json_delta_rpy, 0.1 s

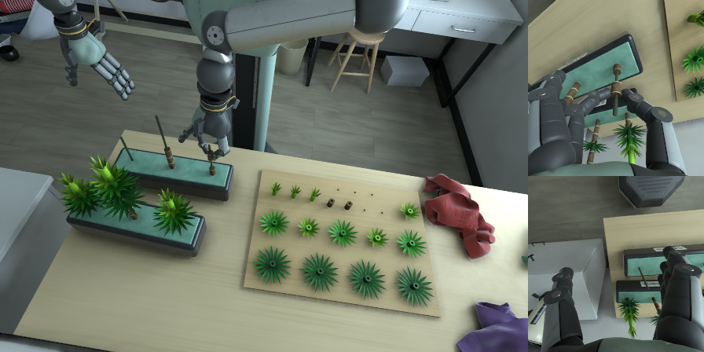R 372 -319 251, 0 0 -100, 0 100 0, 126, tips 0 -75 145, 23 74 147, 0 74 147, -23 74 147. L 478 -1 181, 12 -9 -99, 51 86 -2, 11, tips 0 15 145, 23 -78 145, 0 -13 146, -23 -84 143. Base. Camera 936 159 805, -55 -1 -84, -14 99 8

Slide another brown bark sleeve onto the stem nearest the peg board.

{"left": {"position": {"x": -0.1, "y": -0.1, "z": -10.8}, "grip": 0.00}}
